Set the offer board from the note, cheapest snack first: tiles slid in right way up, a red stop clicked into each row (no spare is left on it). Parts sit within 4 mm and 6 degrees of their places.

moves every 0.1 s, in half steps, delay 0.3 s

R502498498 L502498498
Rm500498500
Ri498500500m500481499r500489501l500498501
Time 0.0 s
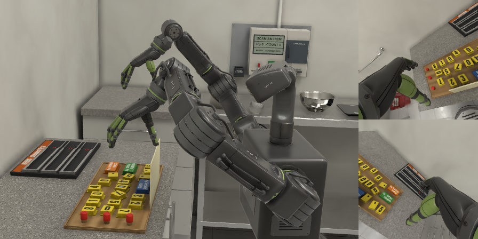C516 R467593687501600501400501492096t515488623i521606624m504606625r487607622l472604602e542597708 L472609577500600500600500509096t515512623i521394624m504394625r487393622l472396602e514579506

Ri496500500m500456485r500458494l502476507
Ri495500500m502445462r502437467l506446496
Rm502460457r503450448l507440468
Ri498500500m502483470l505463455
Rl501489465
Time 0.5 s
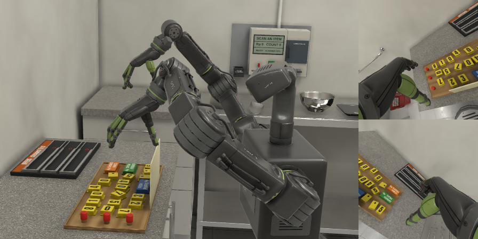C516 R467593687501600500400501492085t515488623i518605624m504571617r487576620l473588608e542597708 L472609576500600500600500509096t515512623i521394624m504394625r487393622l472396602e514579506

Rm500499494l500500486
Rm500500495r500501495l500501494
B499498502
Rr500500498 B495493509
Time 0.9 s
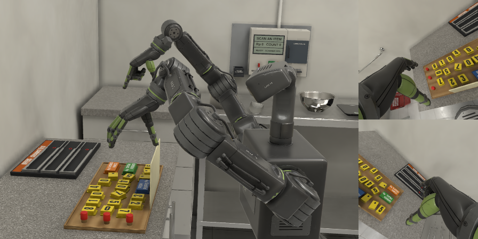C516 R467593687501600500400501492071t515488623i515605624m506543579r490539571l478538564e542597708 L472609576500600500600500509096t515512623i521394624m504394625r487393622l472396602e514579506

Rr500500499 B490486518
B486479526
B482472534
B478466542
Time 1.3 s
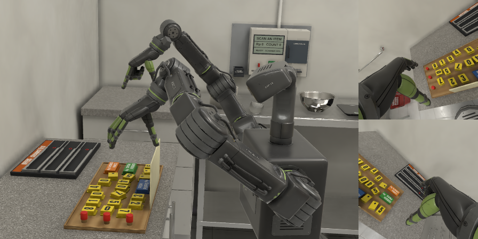C516 R466593686501600501400501490072t515488623i515605624m506543574r490540567l479539560e541597709 L472609576500600500599500510096t515512623i521394624m504394625r487393622l472396602e516579507

B474460549
R502498500 B472455554
B470451560
B468448564
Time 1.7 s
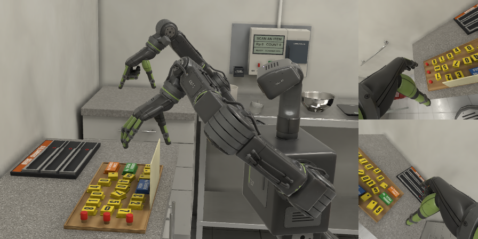C516 R464593687501600501402501480072t515488623i515606624m506543574r490540566l479539560e535597717 L480608578500600500598500520096t515512623i521394624m504394625r487393622l472396602e530578513

B466445568
B464442570
B464441571
B464441571
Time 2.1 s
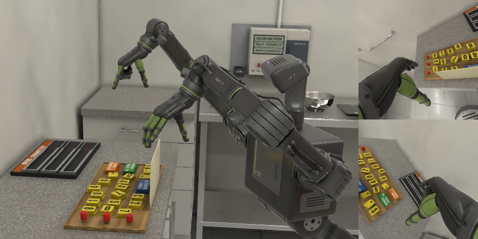C516 R457593687501600501408501460072t515488623i515606624m506543574r490540566l479539560e522597730 L495609584500600500592500540096t515512623i521394624m504394625r487393622l472396602e555579529

B465442571
B466443569
B467446566
B468449562
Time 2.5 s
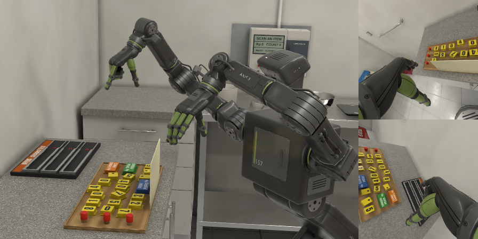C516 R450593687500600501419501441072t515488623i515606624m506543574r490540566l479539560e504597742 L510608595500600500581500559096t515512623i521394624m504394625r487393622l472396602e580579553

B471454557
B474459551
B477464545
B480469538
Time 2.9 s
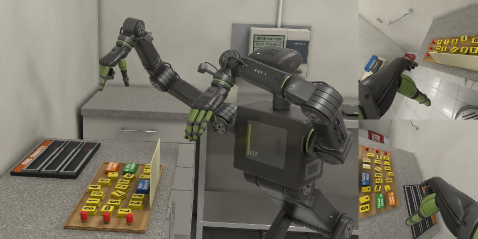C516 R443593684500600501432501426072t515488623i515606624m506543574r490540566l479539560e485597749 L521608606500600500567500574096t515512623i521394624m504394625r487393622l472396602e598579579

B484476530
B489483521
B493490512
B497496505
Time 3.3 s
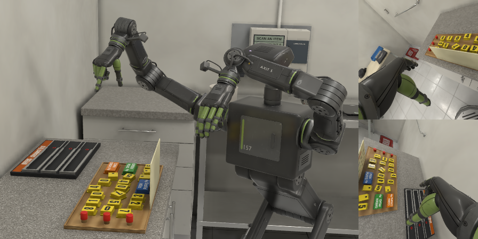C516 R440593681500600501442501419072t515488623i515606624m506543574r490540566l479539560e472597752 L526608613500600500558500582096t515512623i521394624m504394625r487393622l472396602e608579600

hold
hold
hold
hold
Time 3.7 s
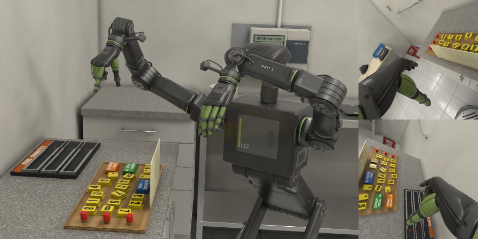C516 R438593681500600501446501416072t515488623i515606624m506543574r490540566l479539560e467597752 L528608617500600500554500584096t515512623i521394624m504394625r487393622l472396602e610579606

hold
hold
hold
R504498499t500501500i500499500
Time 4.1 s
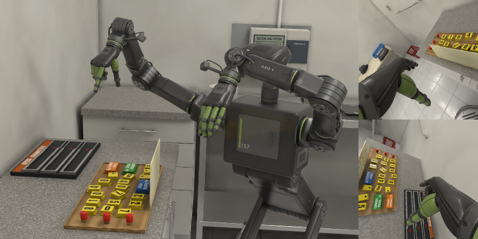C516 R438593680500600501445501416072t515488623i515606624m506543574r490540566l479539560e467597752 L528609616500600500554500584096t515512623i521394624m504394625r487393622l472396602e609579606

R504502499500496500500t500512501i500489501
R506510499500488500500t500512501i500487501
R513528494500470500500t500515501i500485501
R521548490500450500500t500513500i500486500
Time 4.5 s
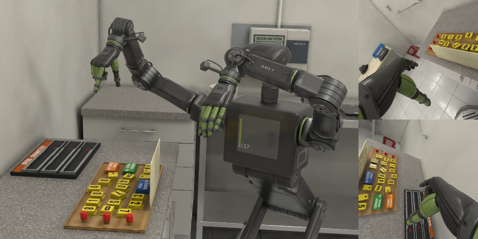C516 R438594680500600501446501416070t515489623i515604624m506543574r490540566l479539560e467597752 L528609616500600500554500584096t515512623i521394624m504394625r487393622l472396602e610579606

R528566487500432500500t500513500i500487500
R532580484498420500500t500512500i500489500
R533586482498414500500t501515499i501487499m500500499r500500499l500500499
R533586482500412500500t500502500i500497500m501500500r500501500l501500500e493524497
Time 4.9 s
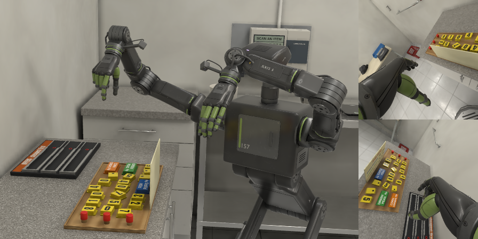C516 R441602679500600501472501404041t515507624i515584625m506543574r490540566l479539560e466602754 L528609616500600500554500584096t515512623i521394624m504394625r487393622l472396602e610579606

R535586482500412500500t500499500i500499500m500500501e492514487
R535586482498412500500t499498500i499503500m500500501e490510479
R533588482500412500500i499502500e488504466
R531588482500412500500e486502454
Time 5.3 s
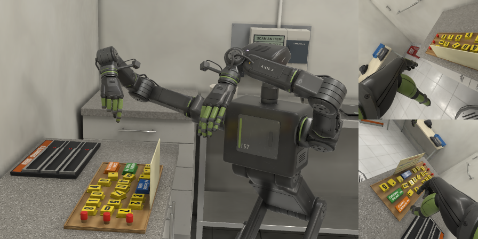C516 R448622675500600501537501407025t516519624i516573625m506543574r490540566l479539559e464610754 L528609616500600500554500584096t515512623i521394624m504394625r487393622l472396602e610579606

R531586482500416500500e485502446
R530582485500422500500e486502446
R524568488500438500500r500499500
R517550491498456500500
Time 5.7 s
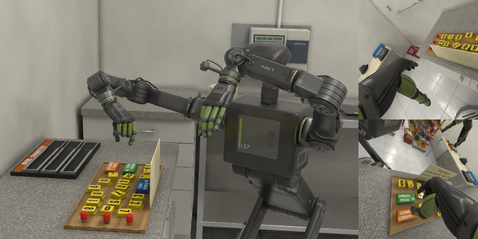C516 R456642671500600501587501450027t515518624i515576625m506543575r490541566l479539560e461611747 L528609616500600500554500584096t515512623i521394624m504394625r487393622l472396602e610579606

R510530496498476500500
R506514499500490500500
R504504501
R502500500
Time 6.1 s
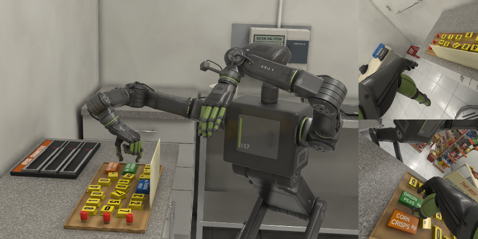C516 R460656669500600501600500490027t515518624i515576625m506543575r490540566l479539560e459612737 L528609616500600500554500584096t515512623i521394624m504394625r487393622l472396602e610579606

R502500500
hold
hold
hold
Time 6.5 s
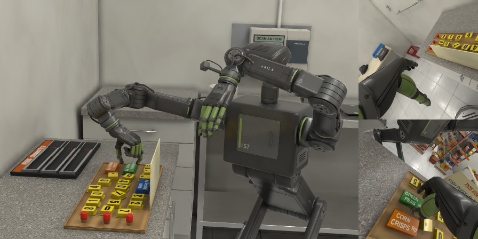C516 R460658669500600501600500493027t515518624i515576625m506543575r490540566l479539560e458613736 L528609616500600500554500584096t515512623i521394624m504394625r487393622l472396602e610578606

hold
hold
R504494501
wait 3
R505500503
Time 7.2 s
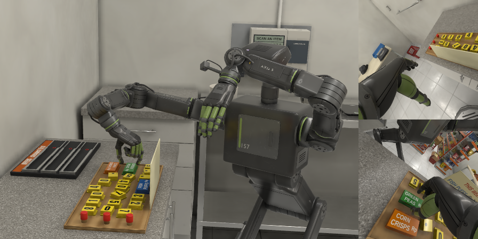C516 R460657669500600501600500492027t515518624i515576625m506543575r490540566l479539560e458613736 L528609616500600500554500584096t515512623i521394624m504394625r487393622l472396602e610579606

R507506503502500502500
R505510503
R502512502
R502514502
R502512502t500504500i500496500
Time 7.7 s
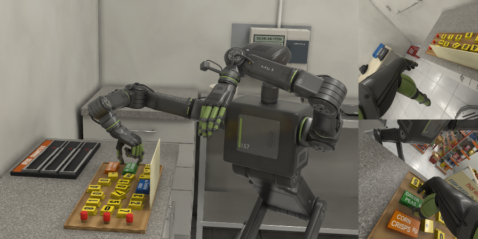C516 R461659669500600502600500492027t515518624i515576625m506543575r490540566l479539560e458613736 L528609616500600500554500584096t515512623i521394624m504394625r487393622l472396602e610579606

R502506500
R504502499t500504500i500496500
Rt500504500i500496500
Ri500496500
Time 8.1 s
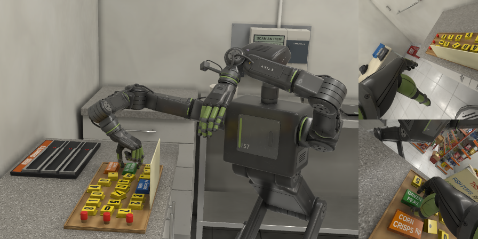C516 R461662669500600502600501492026t515519624i515575625m506543575r490540566l479539560e458614737 L528609616500600500554500584096t515512623i521394624m504394625r487393622l472396602e610579606

R502492500t500499500i500499500
R502486500t501505499i501495499m500500499r500500499l500500499
R502480502t501512498i501489498m500500497r500500497l500500497
R501474504500502500500t501517496i502484496
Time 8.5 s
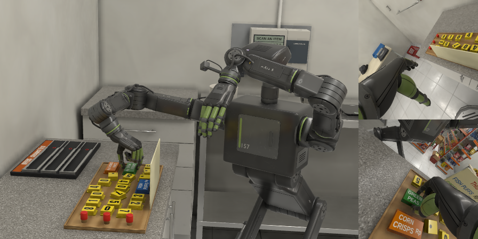C516 R461662669500600502600501492020t515522624i515571625m506543575r490540566l479539560e458614737 L528609616500600500554500584096t515512623i521394624m504394625r487393622l472396602e610579606

R493472509500512500500m500500497r500500497l501500497
R481474518500526500500t501517496i502483496m500500497r500500497l501500497
R463478533500544502500m500500497r500500497e508502547 L502498502
R449484545501562504500m500500497r500500497l500500498
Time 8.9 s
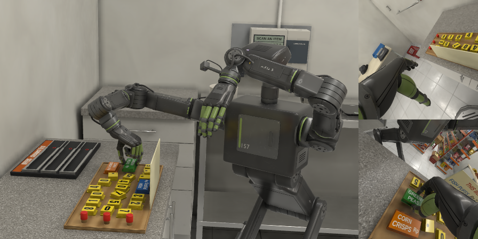C516 R460658670500600502600500491017t515524624i515570625m506543572r490540564l479539557e458614737 L528609616500600500554500584096t515512623i521394624m504394625r487393622l472396602e610579606

R438492553503576504500m500500497r500500497l500500498
R431496559503584504500
R429498559503586504500m500500497r499501498l500501498
R429498559503584504500
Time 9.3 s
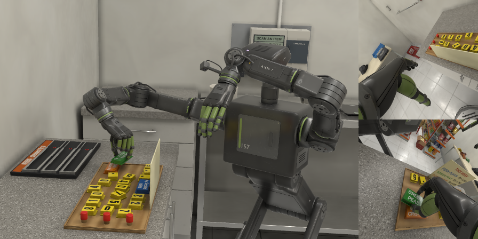C516 R451654677499600503588502453017t515524624i515570625m506543568r491539560l479539554e460615747 L528609616500600500554500584096t515512623i521394624m504394625r487393622l472396602e609579606

R427496559503584504500
R427496559505586503500m500501498r500501499l500501499
R427498559504586501500
R427498559504586501500
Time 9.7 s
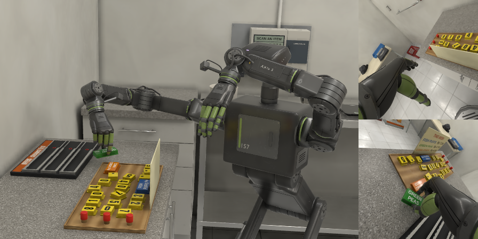C516 R436654689499600505549505413017t515524624i515570625m506544565r490540558l479540552e465623763 L528609616500600500554500584096t515512623i521394624m504394625r487393622l472396602e610579606

R427498561504586501500m500501499r500501499l500501499
R427496559504586499500e508514509
R425496560506586499500
R425496562506586499500r500502499
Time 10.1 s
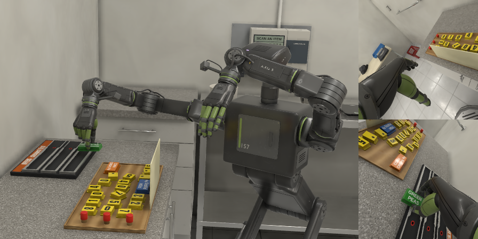C516 R419654702503600508485508401018t515524624i515570625m506544563r490541557l478541551e470629771 L528609616500600500554500584096t515512623i521394624m504394625r487393622l472396602e610579606

R425496560504586497500
R427498559504586497500
R429500559504582497500
R434502554504576497500
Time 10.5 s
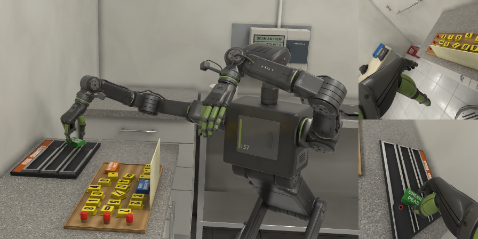C516 R400654718510599506422511438018t515524624i515570625m506545562r490543556l478542550e471630772 L528608616500600500554500584096t515512623i521394624m504394625r487393622l472396602e610579607

R450504541504560499500
R466504528502542500500e488480476
R482504515502522500500e493486485
R495504505502508500500e497494492
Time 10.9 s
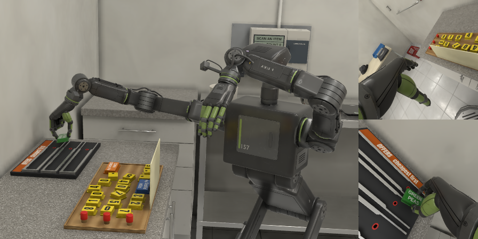C516 R385655730514599500401514493018t515524624i515570625m506545562r490543555l478542550e468626767 L528609616500600500554500584096t515512623i521394624m504394625r487393622l472396602e610579607

R502504500e500500498
R504500497500500502500
R504498499
R502498500
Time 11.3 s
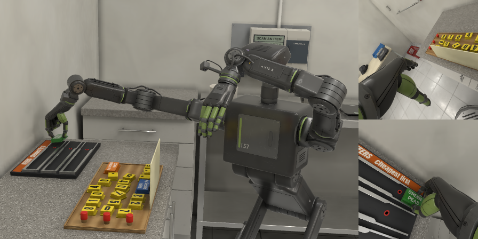C516 R381656733514599499401515508018t515524624i515570625m506545562r490543555l478542550e466623763 L528609616500600500554500584096t515512623i521394624m504394625r487393622l472396602e610579606

hold
hold
hold
R501498494
R498500490500502498500
